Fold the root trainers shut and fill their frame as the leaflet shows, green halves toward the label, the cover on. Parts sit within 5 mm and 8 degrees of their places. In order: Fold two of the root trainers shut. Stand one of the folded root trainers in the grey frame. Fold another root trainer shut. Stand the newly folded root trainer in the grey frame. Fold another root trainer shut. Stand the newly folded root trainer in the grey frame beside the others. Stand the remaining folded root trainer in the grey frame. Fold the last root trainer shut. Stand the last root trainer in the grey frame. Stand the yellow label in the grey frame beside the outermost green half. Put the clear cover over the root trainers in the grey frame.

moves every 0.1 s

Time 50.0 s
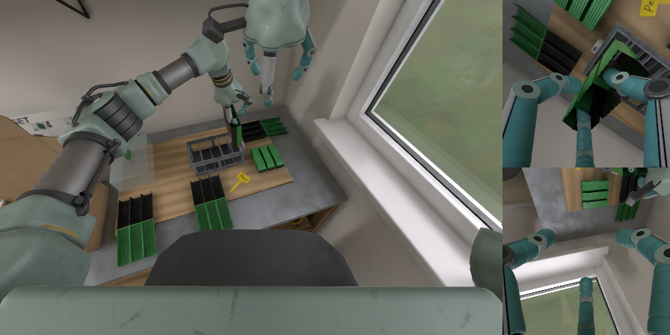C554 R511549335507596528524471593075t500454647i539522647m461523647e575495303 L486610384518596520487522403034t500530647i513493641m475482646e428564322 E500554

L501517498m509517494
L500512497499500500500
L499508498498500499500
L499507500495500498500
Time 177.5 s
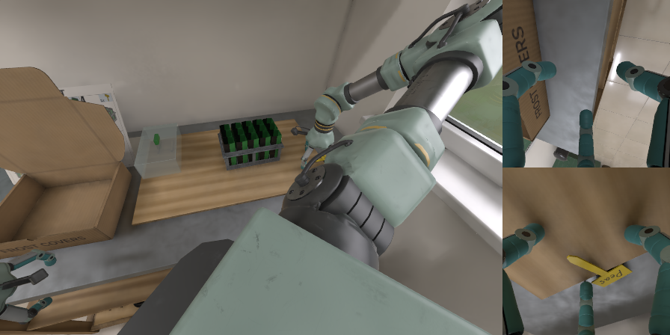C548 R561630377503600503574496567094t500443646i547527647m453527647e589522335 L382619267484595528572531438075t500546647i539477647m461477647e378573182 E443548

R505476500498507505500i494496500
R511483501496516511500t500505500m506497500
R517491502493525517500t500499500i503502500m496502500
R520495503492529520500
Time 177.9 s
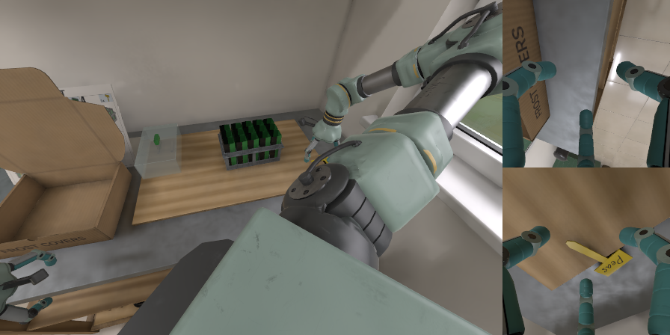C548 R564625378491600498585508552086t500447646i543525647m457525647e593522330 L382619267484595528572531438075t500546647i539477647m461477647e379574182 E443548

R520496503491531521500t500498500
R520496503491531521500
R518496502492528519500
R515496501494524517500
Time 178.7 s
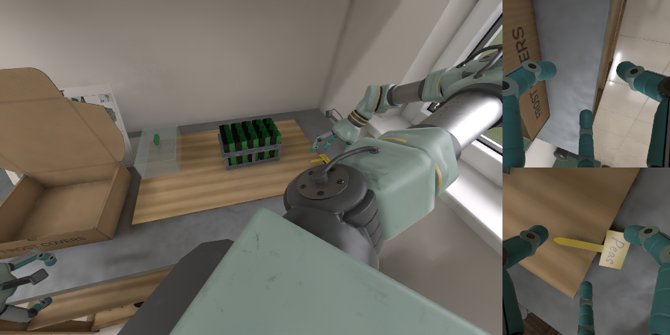C548 R571625379459591497591541507091t500446646i546527647m453527647e602532322 L382619267484595528572531438075t500546647i539477647m461477647e378574182 E443548

hold
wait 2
R501499499500499500500t500505500i497498500m504498500
R501500500500497501500i496498500
R501501501500493501500t500505500i496498500m504498500
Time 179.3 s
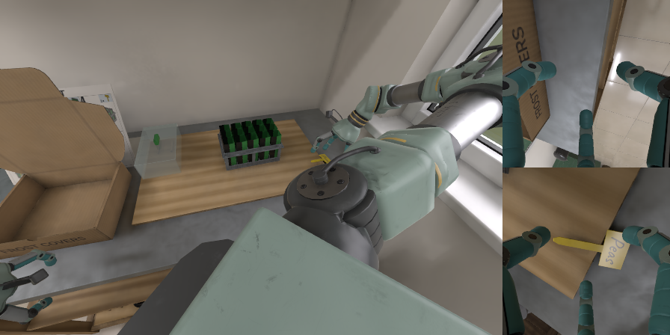C548 R571626379459591496591541508086t500450646i544526647m456525647e602533323 L382619267484595528572531438075t500546647i539477647m461477647e378574182 E443548

R502502501500489502500i497498500m503498500
R503504502499484503500t500506500i493495499m508496499
R503505503499481504500t500502500i497498500m503499500
R503505503499482503500t500499500i501500500m499501500
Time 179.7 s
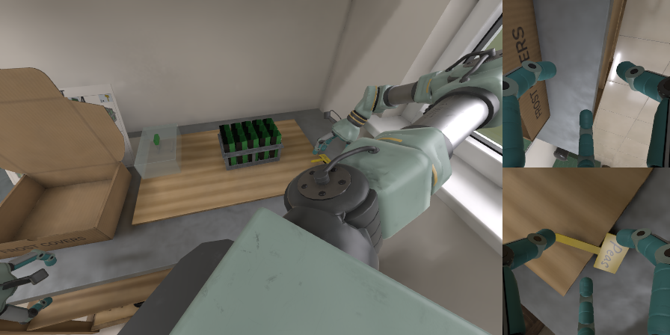C548 R572627380458590489587544521074t500455646i539522646m462522646e601536327 L382619267484595528572531438075t500546647i539477647m461477647e378574182 E443548

R502505502500486502500i503502500
R502507500500492501500
R501511499
R500511498
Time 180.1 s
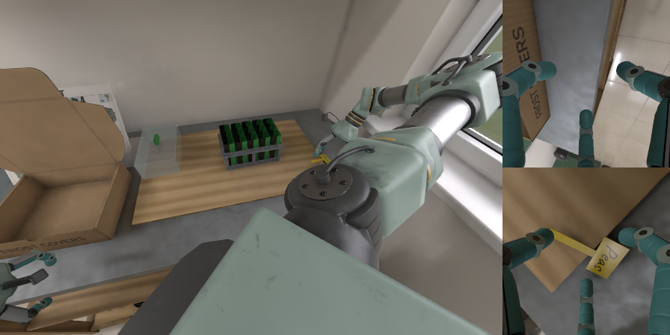C548 R572630380458589484583546532080t500452646i542524647m459524646e599539330 L382619267484595528572531438075t500546647i539477647m461477647e378574182 E443548

R500509499
hold
hold
hold
Rt500504500i496499500m504498500
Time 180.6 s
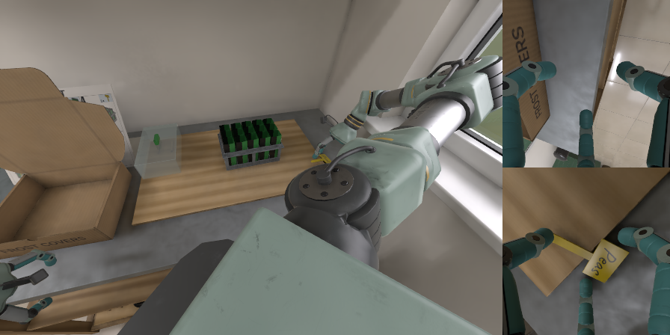C548 R572632381458589484583545532079t500452646i541523646m458523646e598541331 L382619267484595528572531438075t500546647i539477647m461477647e378574182 E443548

Rt500512500i489495500m511494500
Rt500512500i489495500
Rt500512500i489495500m511495500
Rt500500499i499500500m501500500
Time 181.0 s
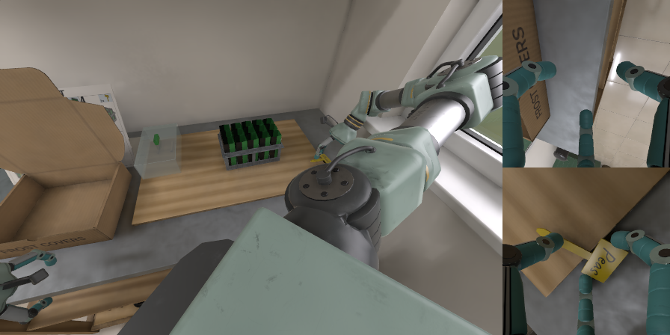C548 R572632380458589484583545532059t500465647i534519647m466519647e598541331 L382619267484595528572531438075t500546647i539477647m461477647e378574182 E443548

Rt500500499i495498499m505498499
Rt500502498i491496497m509496497
Rt500504499
Rt500506499i489495497m511495497
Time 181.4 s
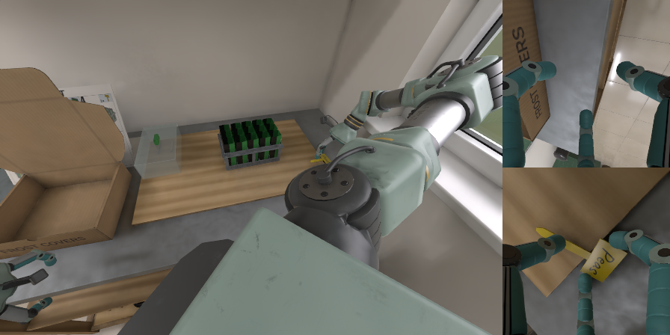C548 R572632381458589484583545532055t500467645i533517646m468517645e598541331 L382619267484595528572531438075t500546647i539477647m461477647e378574182 E443548

Rt500505500
Rm509497499
hold
hold
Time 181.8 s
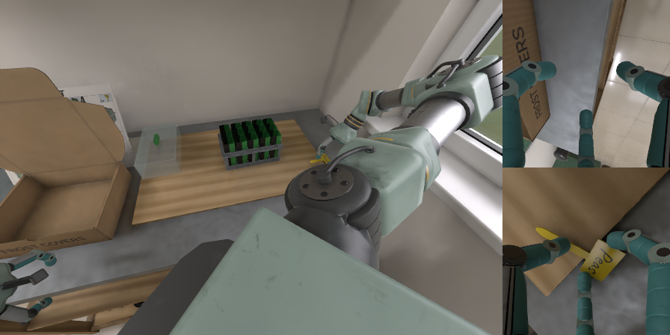C548 R572632381458589484583545532049t500472645i532515645m469515646e598541331 L382619267484595528572531438075t500546647i539477647m461477647e378574182 E443548

hold
hold
hold
Ri490498499
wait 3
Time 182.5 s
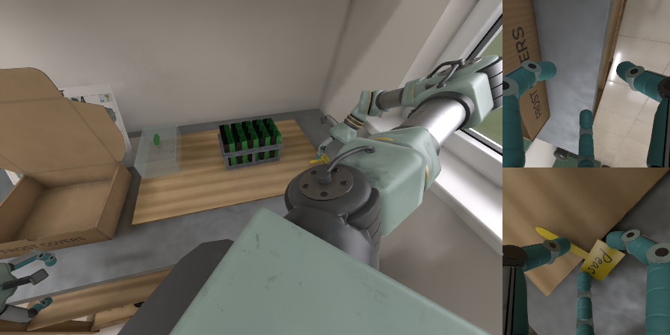C548 R572632381458589484583545532049t500472645i532515646m469515646e598541331 L382619267484595528572531438075t500546647i539477647m461477647e378574182 E443548

hold
Rt500505499i492496498m508497498
Rm506497499
Rt500496502i505503503m495503503
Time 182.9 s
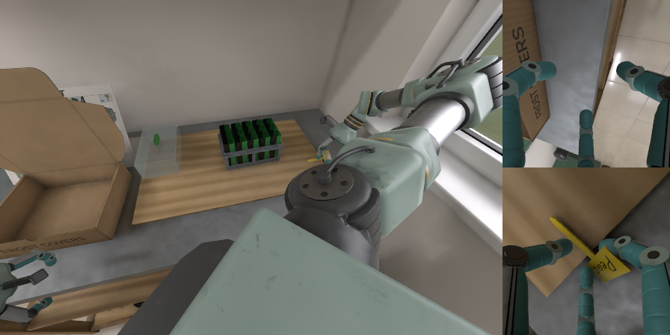C548 R572632380458589483583545532031t500475644i520512644m480511644e598541331 L382619267484595528572531438075t500546647i539477647m461477647e378574182 E443548

Ri508504503m493504503
hold
Ri503501501
hold
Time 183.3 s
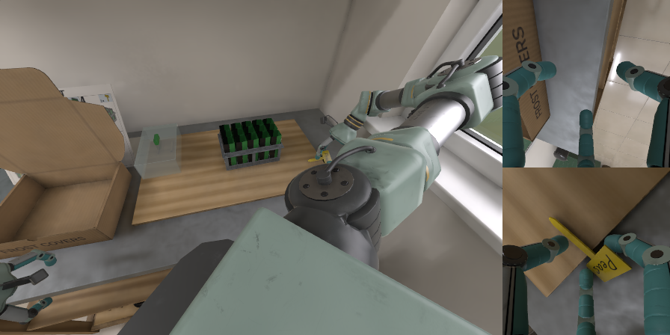C548 R572632380458589484583545532046t500469647i528516647m474515646e598541331 L382619267484595528572531438075t500546647i539477647m461477647e378574182 E443548

Ri499500500
hold
hold
hold
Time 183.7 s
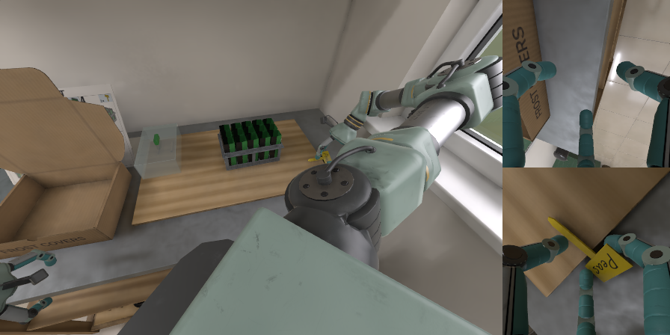C548 R572632380458589484583545532046t500469647i527516647m474515647e598541331 L382619267484595528572531438075t500546647i539477647m461477647e378574182 E443548

R501499499
R502499499501500499500
R505499500501500497500
R507499501502500496500
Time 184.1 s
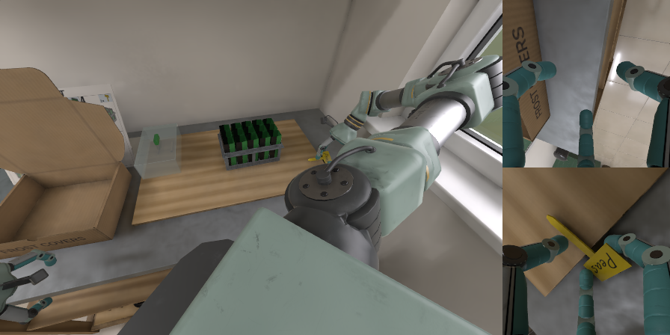C548 R573633381459590484584544532046t500469647i527516647m474515647e598541331 L382619267484595528572531438075t500546647i539477647m461477647e378574182 E443548

R509499502502500495500
R508499502502500495500
R507499502502501496500
R505499501501500497500
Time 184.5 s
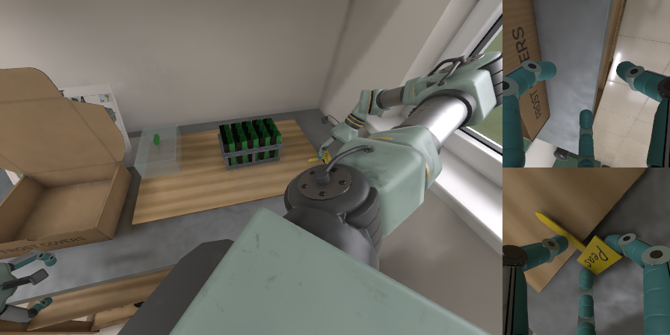C548 R576633382464592486586539533046t500469647i527516647m474515647e598539331 L382619267484595528572531438075t500546647i539477647m461477647e378574182 E443548

R503499500501500498500
hold
hold
hold
